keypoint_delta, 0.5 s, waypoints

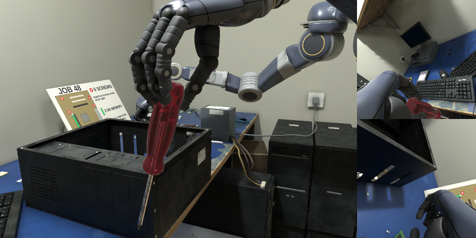R -137 282 1112, -11 96 25, -92 0 -40, 7, tips 17 31 106, 18 63 108, 6 44 74, -10 40 66, -21 39 59. L -11 50 321, -26 96 -10, 92 28 26, 22, tips 15 -30 124, 22 -65 124, 5 -68 125, -12 -59 121, -28 -65 109. Base. Camera 411, 0 24 97, 100 2 0

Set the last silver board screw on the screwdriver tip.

R492569506500499501500499501i499501500m500500500r500500500l500500500 L500500500486495496514504504t506463482i498519492m500518492r500500500l500499500 B500500500
